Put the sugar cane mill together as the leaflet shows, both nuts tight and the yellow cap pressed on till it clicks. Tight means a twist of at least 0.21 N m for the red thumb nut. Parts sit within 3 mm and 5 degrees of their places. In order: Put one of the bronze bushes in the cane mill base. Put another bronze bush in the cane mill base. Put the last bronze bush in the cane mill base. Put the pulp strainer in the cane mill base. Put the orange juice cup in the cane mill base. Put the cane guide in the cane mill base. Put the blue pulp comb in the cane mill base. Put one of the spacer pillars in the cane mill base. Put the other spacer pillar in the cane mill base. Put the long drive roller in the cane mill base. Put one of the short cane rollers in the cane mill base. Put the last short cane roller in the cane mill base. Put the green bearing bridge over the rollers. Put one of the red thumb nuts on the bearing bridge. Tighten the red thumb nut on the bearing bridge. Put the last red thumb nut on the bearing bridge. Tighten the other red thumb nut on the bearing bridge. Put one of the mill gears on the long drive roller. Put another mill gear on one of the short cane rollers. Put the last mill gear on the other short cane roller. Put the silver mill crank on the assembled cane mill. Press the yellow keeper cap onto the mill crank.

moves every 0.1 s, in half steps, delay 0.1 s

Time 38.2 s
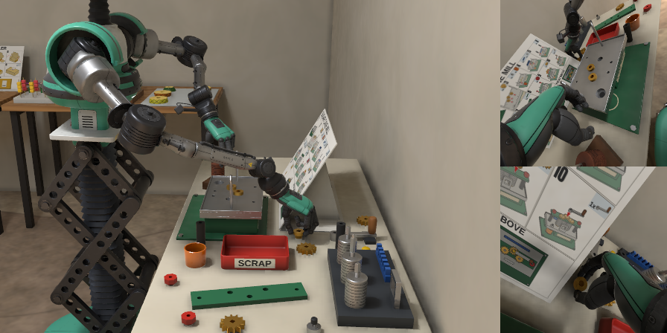C519 R532668600500600508600500498024t515525624i524565625m507565626r490540566l479539560e434587571 L474641676500600501432499573038t515480624i524427625m506427625r490460566l479460559e445567774

Rt501516496i499495498m499495497r500500497l501500497
Rt501518495i499493498m499493497
Ri499492498m499491497r500500497l501501497
Rr500500497
Rl500500498
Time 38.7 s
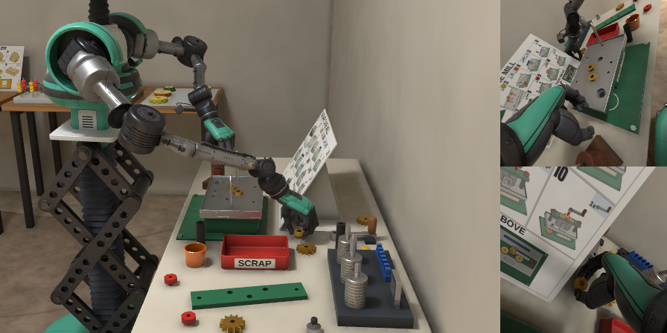C519 R532668600500600508600500498021t515528624i524564625m506565625r490540563l479540556e434587571 L474641676500600501432499573038t515480624i524427625m506427625r490460566l479460559e445567774

Rr500500497l500500498
hold
R498496499r500500497l500501498
R493476496
R482454493r500501498l500501498
R465434489
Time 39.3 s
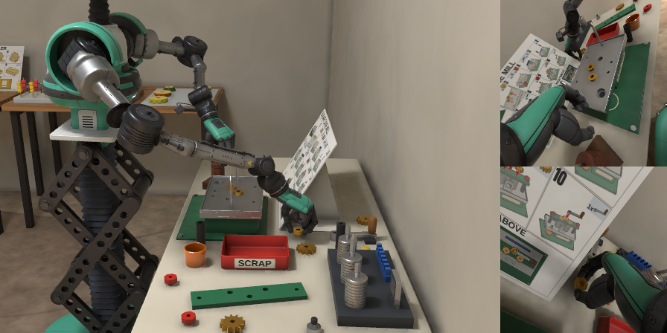C519 R531666600500600508600500498021t515528624i524564625m506565625r490540558l479540553e433586570 L474641676500600501432499573038t515480624i524427625m506427625r490460566l479460559e445567774

R448426491500504500500
R441422503500514500500m500492497r499501499l500501499e456460446
R441424519500522500500
R444432534500526500500
R446444547502526501500r500501499
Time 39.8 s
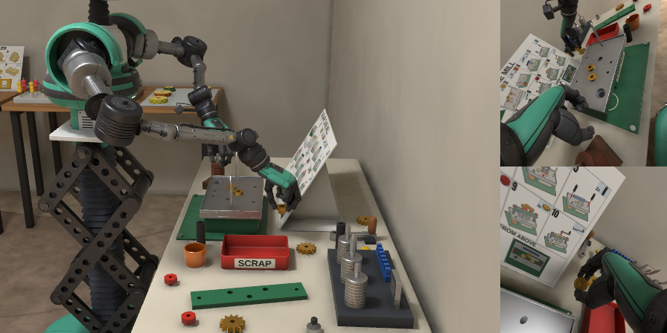C519 R519648600502600508599499487021t515528624i524564625m506565625r490542557l478542551e423578558 L474641676500600501432499573038t515480624i524427625m506427625r490460566l479460559e445567774

R451460560500526503500
R453474573500524503500
R457488587499524502500
R459496591499524502500
R460502594500524500500
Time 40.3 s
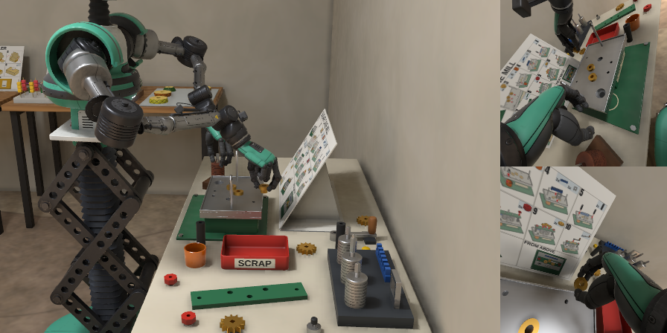C519 R507640617504600507594499466021t515528624i524564625m506565625r490542556l478542551e423579558 L474641676500600501432499573038t515480624i524427625m506427625r490460566l479460559e445567774

R459502585502524501500e538532549
R457502565500524500500
R453498539499528502500
R445502507499530502500
R443500482500534500500
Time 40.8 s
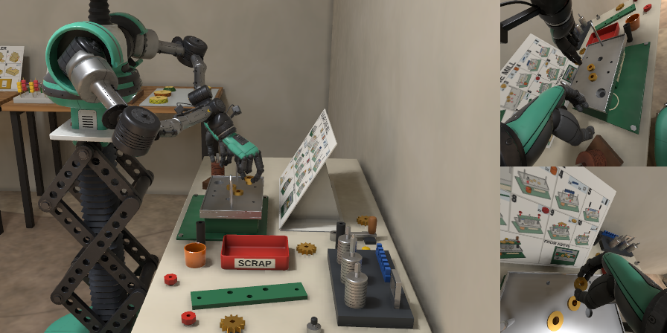C519 R497640633505600507584499446021t515528624i524564625m506565625r490542556l478542551e431587568 L474641676500600501432500573038t515480624i524427625m506427625r490460566l479460559e445567774

R440502456500536500500
R444504449499534502500
R460518457499526502500
R478530477499514502500
R490530490499506502500
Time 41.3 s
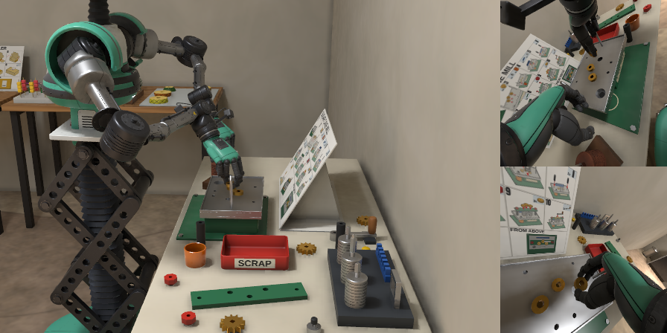C519 R484642624507600505567499426021t515528624i524564625m506565625r490542556l478542551e425589565 L474641676500600501432500573038t515480624i524427625m506427625r490460566l479460559e445567774

R495518496e500498497
hold
hold
hold
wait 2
R500504500501502498500
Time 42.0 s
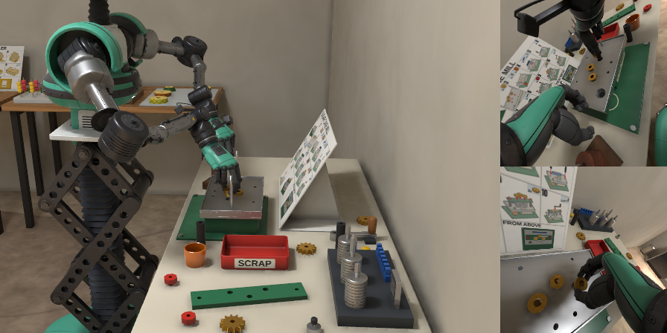C519 R483646623507600504566499425021t515528624i524564625m506565625r490542556l478542551e424590565 L474641676500600501432500573038t515480624i524427625m506427625r490460566l479460559e445567774

R500508500
R500512500
R500510500501500498500
R500508500
R500506500
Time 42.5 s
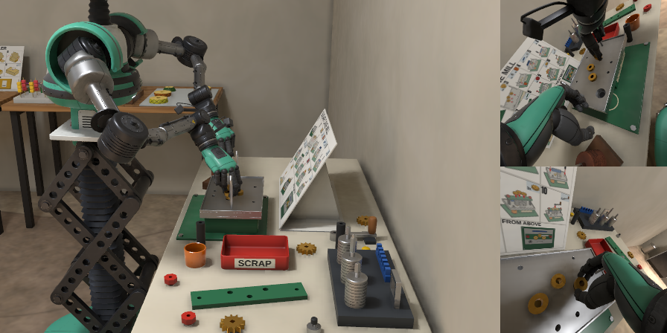C519 R483648623508600505566499424021t515528624i524564625m506565625r490542556l478542551e423590565 L474641676500600501432499573038t515480624i524427625m506427625r490460566l479460559e445567774

hold
hold
hold
R498502499
hold
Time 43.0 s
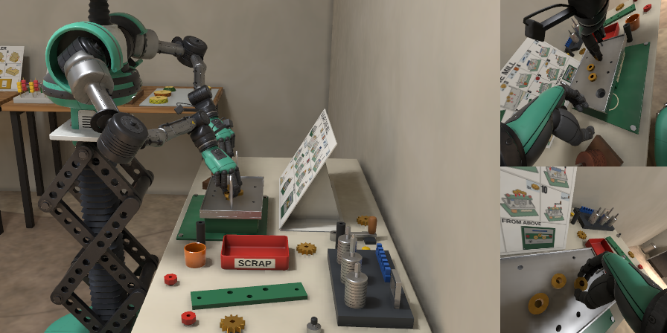C519 R483648623508600505566499424021t515528624i524564625m506565625r490542556l478542551e423591565 L474641676500600501432500573038t515480624i524427625m506427625r490460566l479460559e445567774

hold
R500506500
R500510500
R500510500
hold
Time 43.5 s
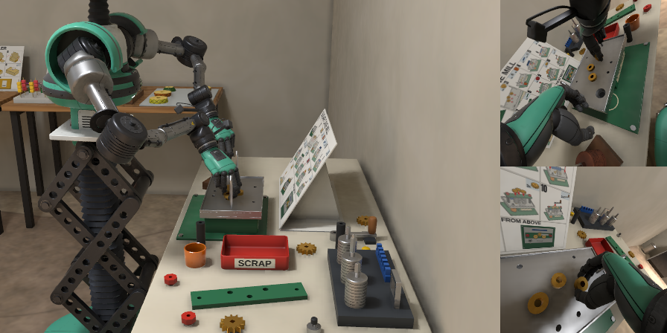C519 R483649623508600505566499424021t515528624i523563625m506565625r490542556l478542551e423591565 L474641676500600501432500573038t515480624i524427625m506427625r490460566l479460559e445567774

hold
hold
R502494501
R500486500
hold
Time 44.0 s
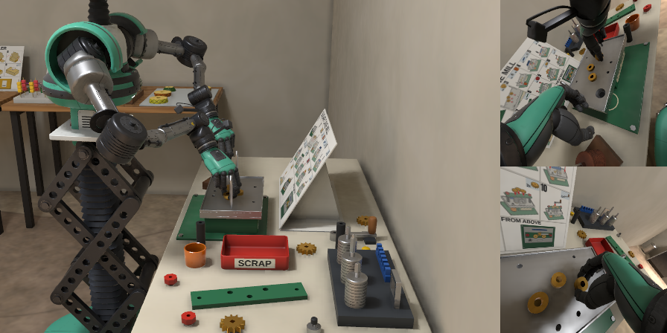C519 R483649623508600505566499425021t515528624i524563625m506565625r490542556l478542551e423591565 L474641676500600501432500573038t515480624i524427625m506427625r490460566l479460559e445567774

R500492500
hold
R500498500501502498500
hold
R500500500500500500500
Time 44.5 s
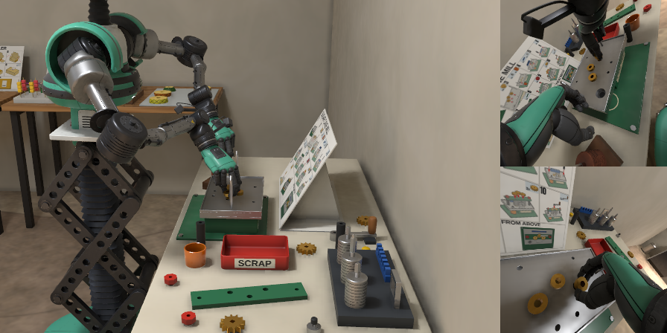C519 R483648623508599506565499424021t515528624i524563625m506565625r490542556l478542551e423591565 L474641676500600501432500573038t515480624i524427625m506427625r490460566l479460559e445567774

R500498500
hold
hold
R500452500 L500456500
R500406500 L500414503e497454516
R499378502 L503396513498498499500e489442522
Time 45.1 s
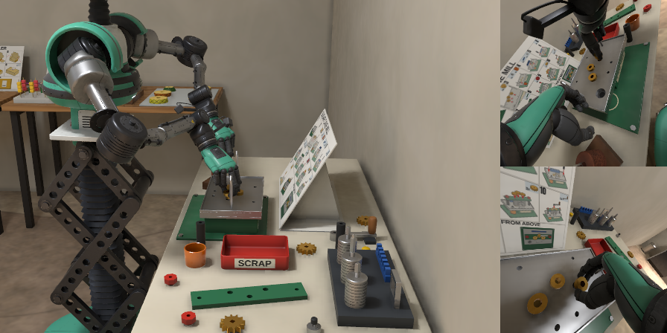C519 R483645623508600506565499424021t515528624i524563625m506565625r490542556l478542551e423590564 L474639676500600501432499573038t515480624i524427625m506427625r490460566l479460559e445566774

R498384506 L504416529500494500500
R503394518499500502500e538474513 L512442554500490500500
R509410536499500504500e560458521 L519468581502486501500
R517432555498500506500e585426536 L524486600499482502500
R521450572498500506500e593408550 L525496608499478502500
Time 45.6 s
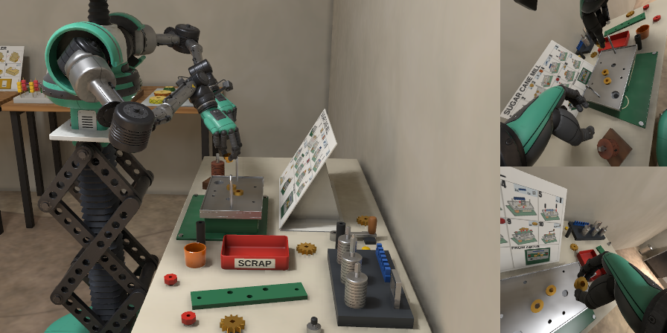C519 R484618626508600506565499424021t515528624i524563625m506565625r490542556l478542551e431582565 L476621685501600501427500568038t515480624i524427625m506427625r490460566l479460559e438556783

R526470591495500506500e594418574 L527500610500478500500
R529484604495500509500e585440595 L523500607500478500500
R531494613495500509500e575454613 L517500602500476500500
R531496616495500509500e561454618 L506498593500474500500
R532498619496498507500e551444624 L492500579502472501500
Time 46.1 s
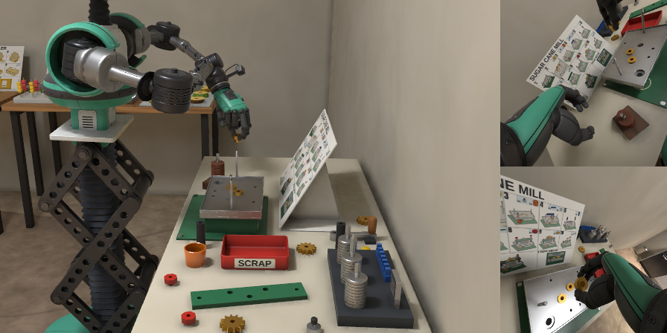C519 R491612649501600502565500424021t515528624i524563625m506565625r490543556l478542551e453565585 L482620712501600500415501553038t515480624i524427625m506427625r490460566l479460559e417554796

R531498616498498509500e537438626 L480500566500468500500
R529508607498500509500e522440621 L468508551500466500500
R525520596498500506500e508452613 L464518541500468500500
R522540577497500503500e501486599 L472542528502476501500
R519558559499500504500e496532571 L483566517500484500500
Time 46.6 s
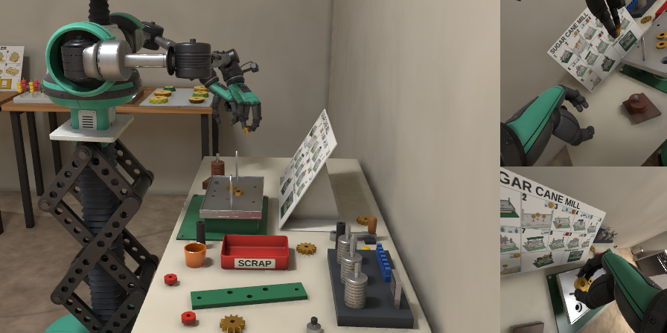C519 R498614676494600498565502424021t515528624i524563625m506565625r490543556l478542551e462551615 L477622728500600499404501529038t515480624i524427625m506427625r490460566l479460559e401555800

R512582536e493578543 L492592506
R508598519e488600524 L499596502
R503616505e481610513 L498568499
R501622498e474608510
R498624496e469596513 L498500499
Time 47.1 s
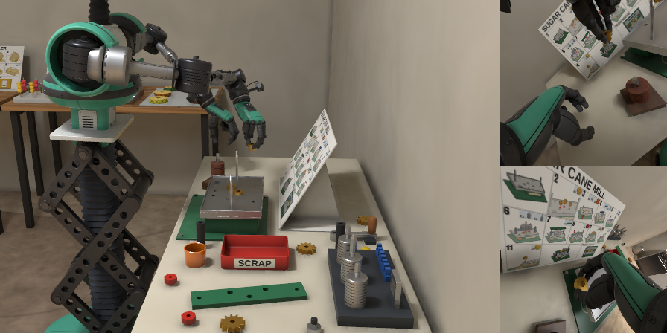C519 R501634685492600497565503424021t515528624i524563625m506565625r490542556l478542551e459568628 L475641731500600499403500522038t515480624i524427625m506427625r490460566l479460559e405558799

R497620497e465584518
R497608497e465570521
R497588497e468558520 L500500500
R498560496e476540514
R498536496e485526506
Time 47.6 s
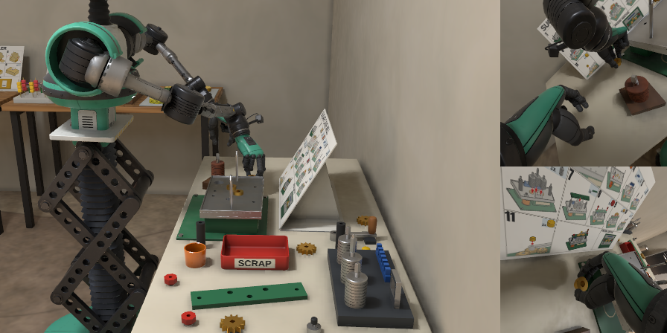C519 R501660685492600497565503424021t515528624i524563625m506565625r490542556l478542551e452586633 L475642730500600499403501522038t515480624i524427625m506427625r490460566l479460559e405558799

R500516497e492514501
R500506497
hold
hold
hold
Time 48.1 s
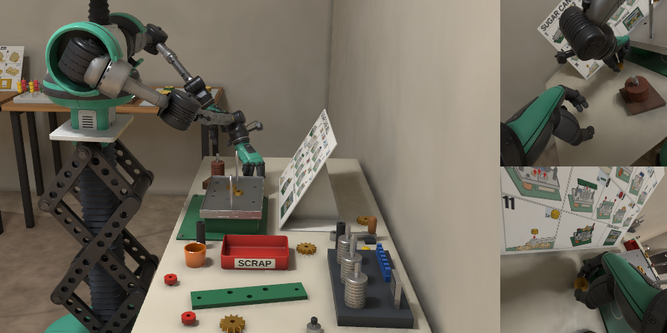C519 R501665685492600497565503424021t515528624i524563625m506565625r490543556l478542551e449590634 L475642730500600499403501522038t515480624i524427625m506427625r490460566l479460559e405558799

R500508500
R500516500498500499500
R500518500
R500512500
hold
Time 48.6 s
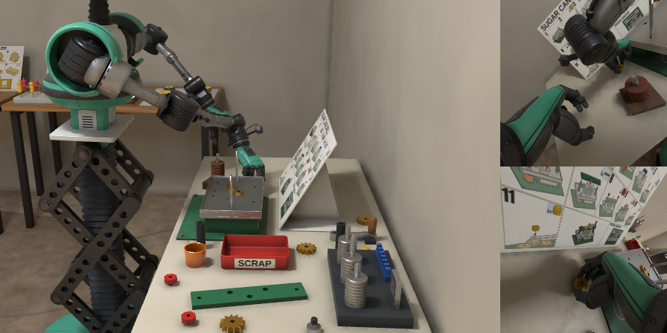C519 R501668685493600496565502424021t515528624i524563625m506565625r490543556l478542551e448591635 L475642730500600499403501522038t515480624i524427625m506427625r490460566l479460559e405558799

hold
Rt501512497i499494498m500494498
Rt500504499i500498499m500498499
Rt500499500i500501500m500501500
Rt500499500i500501500m500501500
Rt500498500i500502500m500502500
Rt500498500i500503500m500502500
Rt500494500i500507500m500506500r500499501l500499501
Rt500489500i500512500m500511500r500497503l500500503
Ri500511500m500511500r500498506l501498505
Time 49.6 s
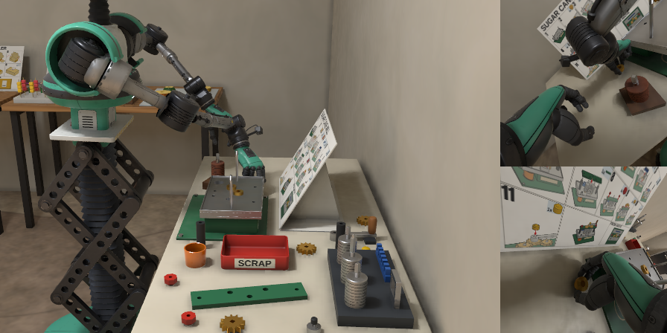C519 R501668685493600496565502424029t515524624i524568625m506568625r490542556l478542551e448591636 L475642730500600499403501522038t515480624i524427625m506427625r490460566l479460559e405558799

Rl500499503
Rr500500503l501498505
Rr500500502
Rr500500502l501499503
Rr500500502l500500502
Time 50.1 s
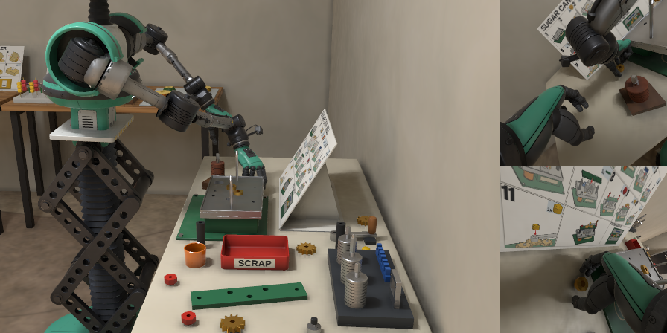C519 R501668685493600496565502424049t515514624i524579625m506579625r490540562l479539558e448591636 L475642730500600499403501522038t515480624i524427625m506427625r490460566l479460559e405558799

Rr500500502
Rr500500502
R500498500
R500482500
R500464500
R500454500
R500456500
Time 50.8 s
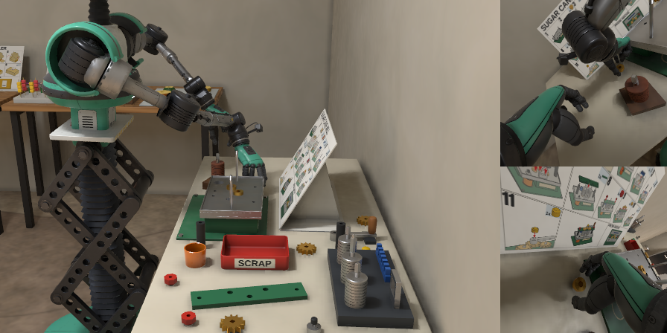C519 R501665685493600497565502424050t515514624i524579625m506579625r490540566l478539560e449590634 L475642730500600499403501522038t515480624i524427625m506427625r490460566l479460559e405558799

R498472499
R499488502
R500498500
hold
hold
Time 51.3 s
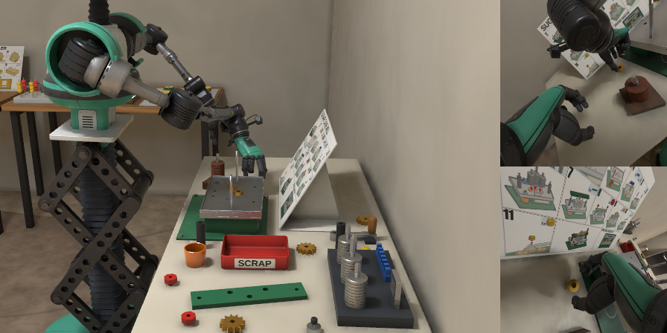C519 R501659685493600496565502424050t515514624i524579625m506579625r490540566l478539560e451589632 L475642730500600499403501522038t515480624i524427625m506427625r490460566l479460559e405558799

R500454500 Lt500506500i500494500m500494500
R500408500e525466476
R500384497500498500500e531452468
R497392495500496500500e531442468
R493408484500490500500e527446460
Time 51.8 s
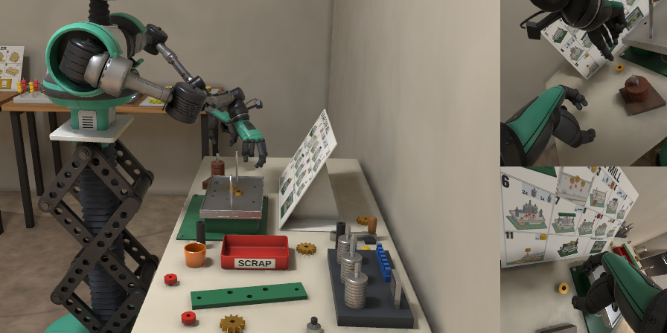C519 R501643685493600497566502424050t515514624i524579625m506579625r490540566l478539560e454583628 L475642730500600499403501522049t515485624i524421625m506421625r490460566l479460559e405558799

R490426474500484500500
R486452460502476501500
R484472450503470500500
R480488439503464500500
R477496437501462498500
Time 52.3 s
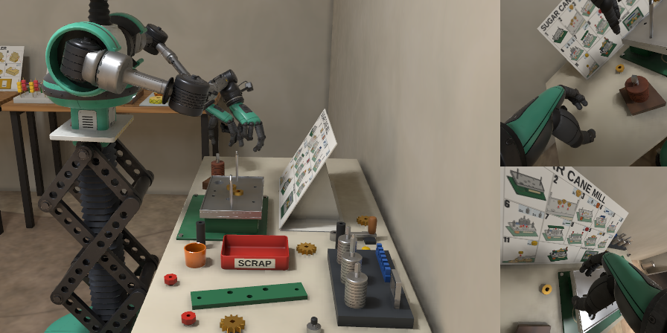C519 R498629676495600497578502438050t515514624i524579625m506579625r490540566l478539560e458575613 L475642730500600499403501522050t515486624i524421625m506421625r490460566l479460559e405558799

R478498435501460498500e484484399
R477500437503460500500e477480401 L504500495
R478500435503460500500 L530500470502508501500
R475500436503460500500 L557498440502516501500
R478500435503460500500 L567498418502520501500
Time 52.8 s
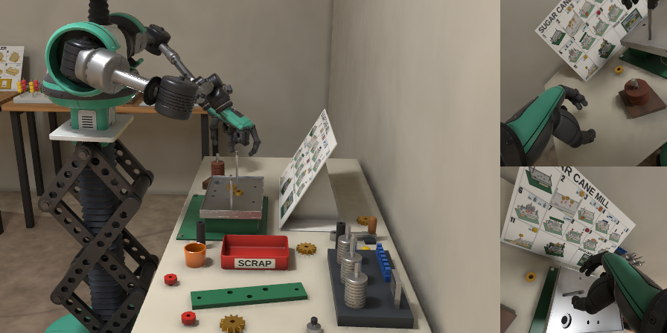C519 R492629661497600498595502468050t515514624i524579625m506579625r490540566l478539560e453571588 L478642727500600500403500526050t515486624i524421625m506421625r490460566l479460559e408559798

R478500435501460498500 L561498410501516498500
R478500435501462498500 L553498404501512498500e601508446
R477500437503462500500 L546498403500510500500e596506439
R478498435503460500500 L544498402500508500500e589508433
R481500438503460500500 L543502403498508499500e578512430
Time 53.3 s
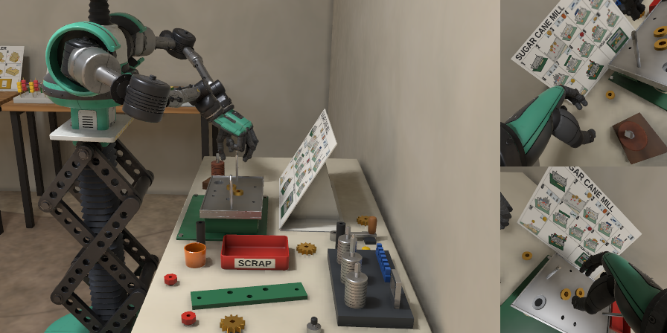C519 R486629645499600499600501502050t515514624i524579625m506579625r490540566l478539560e439567565 L492642704499600500407499537050t515486624i524421625m506421625r490460566l479460559e434561786

R498498449503466500500 L541508409500508497500
R518500466503474500500 L535522423501508498500
R549498488501482498500 L523552449
R575500507501488498500 L513578475498502499500
R590506522 L504586495
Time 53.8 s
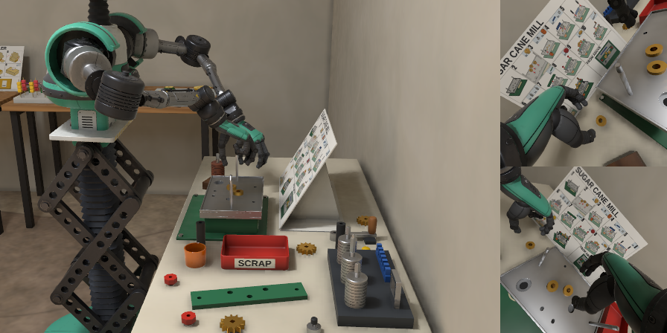C519 R490629636500600500596500527050t515514624i524579625m506579625r490540566l478539560e426563555 L500648685499600501409499542050t515486624i524421625m506421625r490460566l479460559e449566769

R589518527 L502572501e501536483
R562550519 L500546503
R531576510 L500522500
R507564501 L497508500
hold
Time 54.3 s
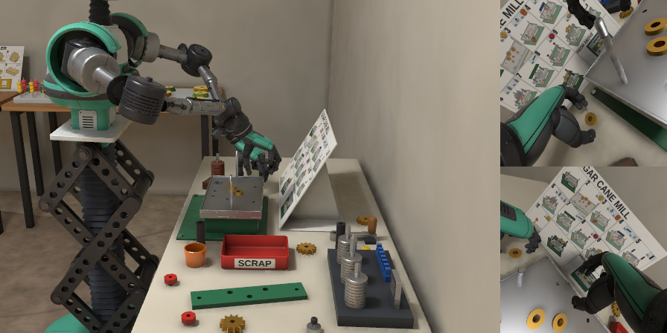C519 R506640640499600500596501528050t515514624i524579625m506579625r490540566l478539560e436567563 L501661684500600500409500542050t515486624i524421625m506421625r490460566l479460559e450574765

hold
hold
hold
R500502500
hold
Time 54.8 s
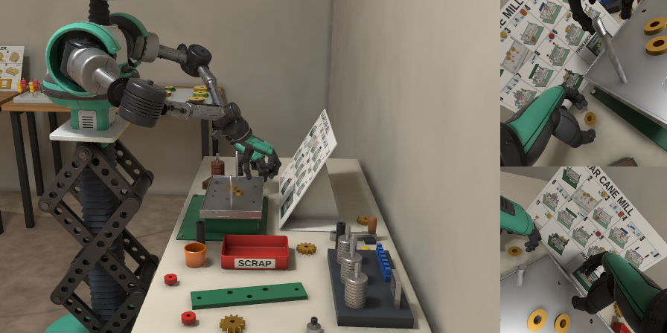C519 R506641640500600500596500528050t515514624i524579625m506579625r490540566l478539560e436569564 L501662684500600500409500542050t515486624i524421625m506421625r490460566l479460559e450574765

hold
hold
L503510503t500498500i500501500
L506522505t500493500i500503500m500503500r500500499
L505528504t500497500i500502500m500502500r500499500
L502526501t500496500i500502500r500499500
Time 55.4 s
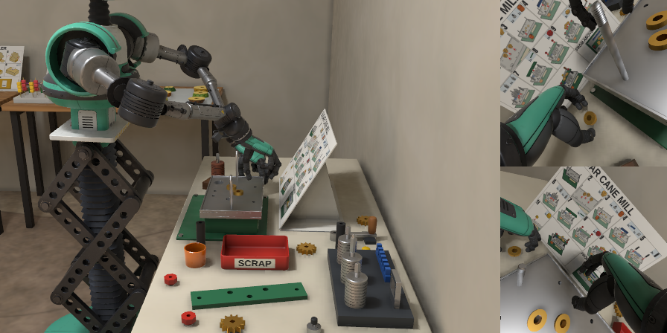C519 R506642640500600500596500528050t515514624i524579625m506579625r490540566l478539560e437569564 L501664685500600500409500542045t515482624i524423625m506422625r490460566l479460559e450575764

L500516500t500501500m500501500r500500501
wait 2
L500500500
hold
Lt500496500i500505500m500504500
hold
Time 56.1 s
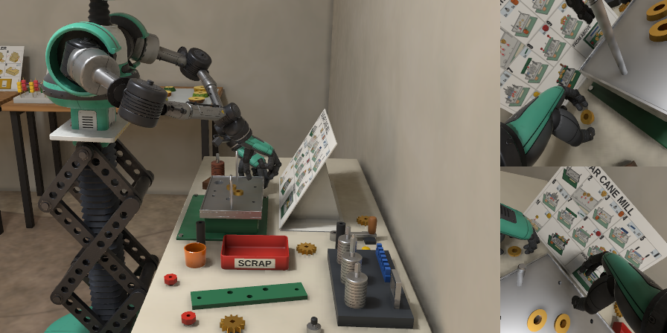C519 R506642640500600500596500528050t515514624i524579625m506579625r490540566l478539560e437569564 L502667685500600500409500542044t515482624i524424625m506424625r490460566l479460559e449577764

Lt500496500i500505500m500504500
Lt500496500i500505500m500504500
Li500505500m500504500
Lt500497500i500505500m500504500
Lt500497500i500505500m500504500
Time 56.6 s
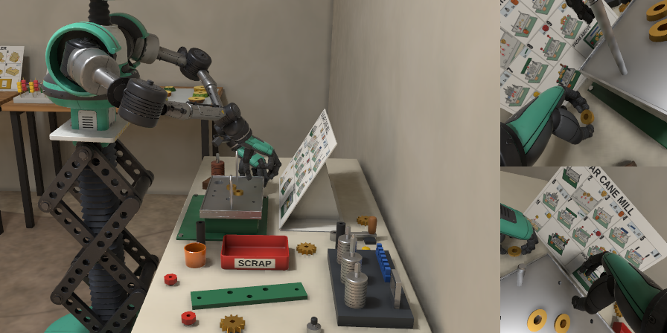C519 R506642640500600500596500528050t515514624i524579625m506579625r490540566l478539560e437569564 L502667685500600500409500542030t515477624i524432625m506431625r490460566l479460559e449577764

Lt500496500i500505500m500504500
Lt500496500i500505500m500504500
Lt500501500i500500499m500504500
Li500499499m500504500
Lt500496499i499504499m500501500
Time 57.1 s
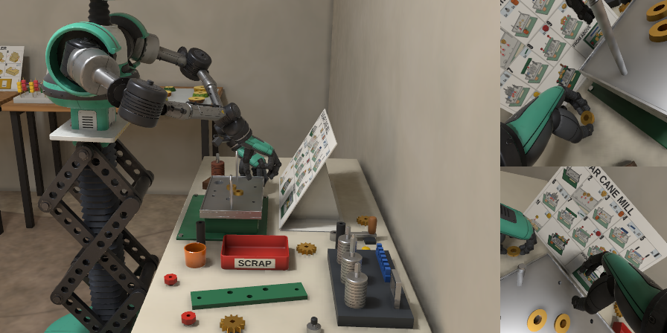C519 R506642640500600500596500528050t515514624i524579625m506579625r490540566l478539560e437569564 L502667685500600500409500542025t515476625i524435625m506436625r490460566l479460559e449577764

Lt501488498i499507499m500502499r500500498l500500499
Lt501487497i499507499r500500497l501500497
Lt501487497i499507498m500504498
Lt501487497r500500497
Li499508498m500505498r500500497l500500498
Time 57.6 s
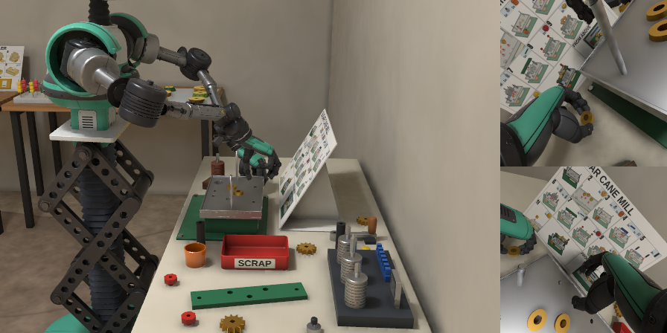C519 R506642640500600500596500528050t515514624i524579625m506579625r490540566l478539560e437569564 L502667685500600500409500542022t515473624i524436625m506436625r490460564l479460557e449577764

Ll500500498
Lr500500497l500500498
R502496494 L500494500r500500497l500499498
R522484461500504500500 L500470500
R542470423500508500500e481472476 L500440500r500499497l500499498e503462515
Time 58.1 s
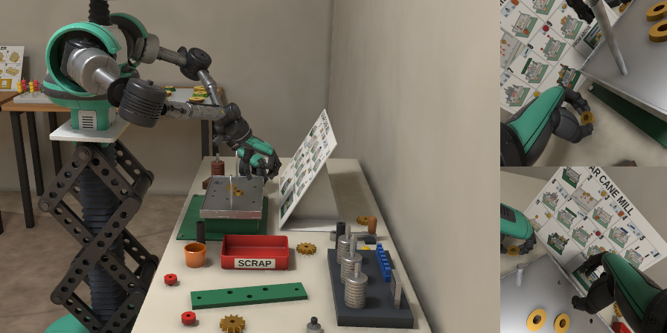C519 R506641639500600500596500528050t515514624i524579625m506579625r490540566l478539560e436569564 L502667685500600500409500542022t515474624i525437626m506436625r490460559l479460554e449577764

R555460401500510500500e477468474 L500408500t502487497l500499498
R555460398500510500500e476472475 L500390500t502486497i498508498m500505498
R554462399500510500500e484476482 L498382499t502484496i498509497m500506497r499499499l500499499
R553462407500510500500 L498382499t502483495i498510496m499507497
R535474438 L494390492500502503500r499499499
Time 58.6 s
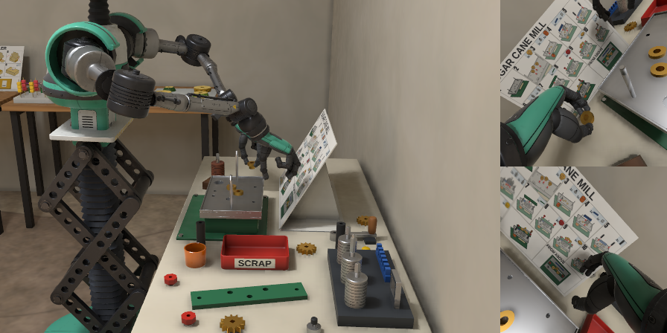C519 R519632615500600500598500520050t515514624i524579625m506579625r490540566l478539560e431563558 L502643685501600500409501542022t515473624i524437626m506436625r490459557l478458551e449565769

L487400481i498510497r500498499
R501498498 L474420468500504500500e507460495
L463438454500506500500
L451460437500506500500
L441478421500506500500
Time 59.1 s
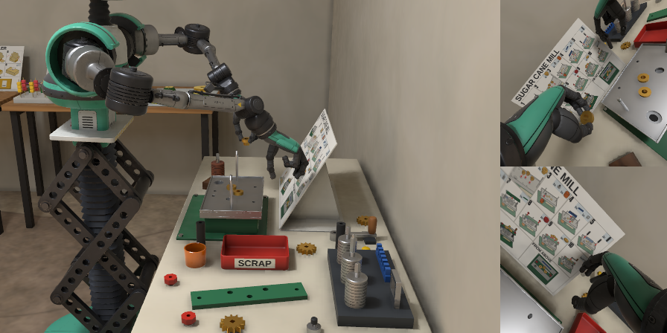C519 R523630609500600500598500518050t515514624i524579625m506579625r490540566l478539560e431561557 L496622678500600500411501545021t515473624i524436626m505437624r490457556l478458551e450555770

L433492411500508500500
L428496408500510500500e536504434
L427498406500510500500e536502421
L427500406498508499500e533506416
L428502408498508499500e528514412
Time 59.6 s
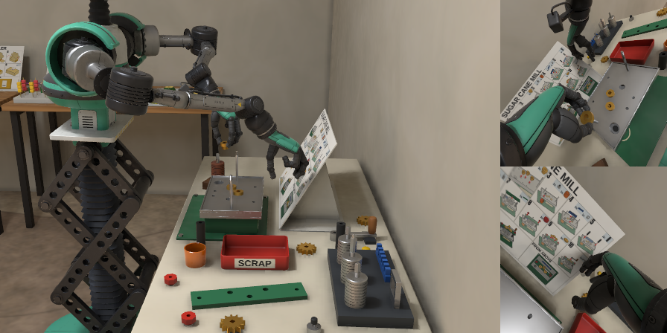C519 R523630609500600500598500518050t515514624i524579625m506579625r490540566l478539560e431561558 L479620656501600500414501551021t515473624i524436626m505437624r490457556l478458551e458555755

L432506413498508499500e523516412
L443526428500508500500t502487497m501505499
L459548446t501489497i498509497m501503499
R500498500 L484572466498502499500i498510497m501504499
L505584478t502486497m500505498e496544471
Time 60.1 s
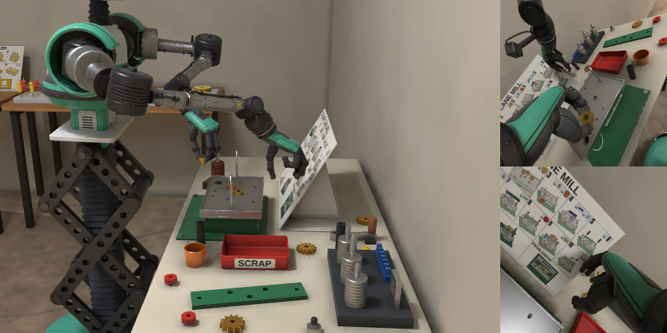C519 R523630609500600500598500518050t515514624i524579625m506579625r490540566l478539560e431561557 L465627638501600499417501556022t515473624i524437625m506436625r490457556l478458551e463560735

L533572475t502484496i498511497m500506498
L559546463t502483496
L582522448
L588510443e499500448
L570516456e497504456
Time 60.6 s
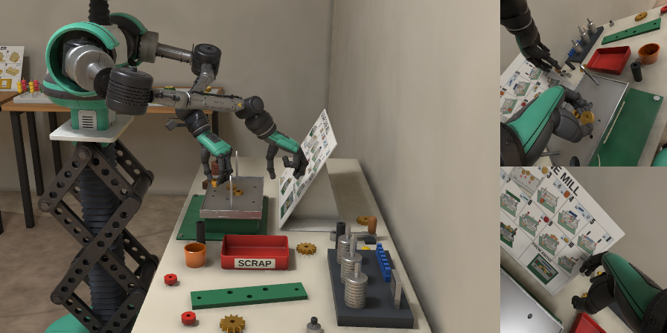C519 R523630609500600500598500518050t515514624i524579625m506579625r490540566l478539560e431561558 L477640628501600499417502556022t515473624i524437626m506437625r490457556l478458551e462568726

L542526475
L518526491
L510516498
hold
hold
